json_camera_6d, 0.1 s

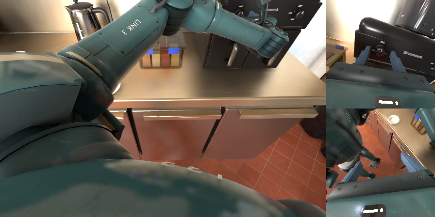R 275 4 96, -69 17 70, 32 -80 51, 110. L 287 -337 536, -3 -76 65, 100 -7 -4, 56. Camera 448, 0 -65 -76
{"right": {"position": [0.275, 0.004, 0.096], "rotation": [-0.651, -0.573, -0.497, 0.316, -0.801, 0.509], "gripper": 0.110}, "left": {"position": [0.287, -0.337, 0.536], "rotation": [-0.072, -0.642, -0.763, 0.997, -0.067, -0.037], "gripper": 0.056}}

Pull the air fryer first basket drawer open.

{"right": {"position": [0.275, 0.004, 0.096], "rotation": [-0.651, -0.573, -0.497, 0.316, -0.801, 0.509], "gripper": 0.110}, "left": {"position": [0.289, -0.314, 0.529], "rotation": [-0.063, -0.675, -0.735, 0.998, -0.063, -0.028], "gripper": 0.056}}
